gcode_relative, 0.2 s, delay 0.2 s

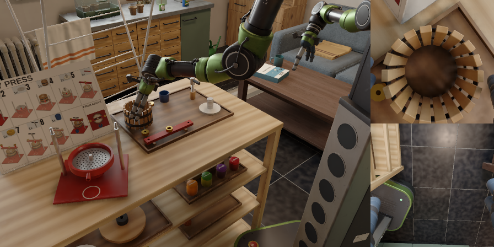R 595 -223 144, 5 2 -100, 52 -85 1, 126, tips 0 -75 146, 12 74 147, -12 74 147. L 481 577 81, 12 39 -91, 95 -30 0, 126, tips 0 78 144, 12 -78 145, -12 -77 144. Base. Camera -587 630 718, 80 -19 -56, -23 -97 0

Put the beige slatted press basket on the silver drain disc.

T2 G91 G1 X0.0 Y0.0 Z0.0 A0.0 B0.0 C0.0 S122.2
T2 M100 (thumb) 0.0 -3.6 -0.3
T2 M100 (index) 0.0 4.5 -0.4
T2 M100 (middle) 0.0 4.2 0.2
